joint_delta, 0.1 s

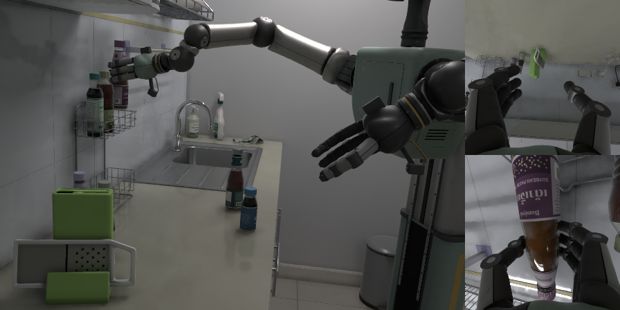R joints 119 39 -122 83 -57 -50 69, 802 -436 416, 78 -58 -24, 59 80 0, 46, tips 0 -32 144, 23 32 147, 0 31 147, -23 25 146. L joints 51 122 -52 139 -27 9 12, 451 380 323, 70 -32 -64, 41 91 0, 72, tips 0 46 145, 23 -45 147, 0 -44 147, -23 -44 147. Torso joints 818. Base. Camera 797 1054 502, -25 -94 -22, -97 24 6

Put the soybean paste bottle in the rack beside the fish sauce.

R478498495490527494495485t500524493i500483496m500483496r500493499 L501502498501501501499501t500500500i500500500m500500500r500499500 B500500500
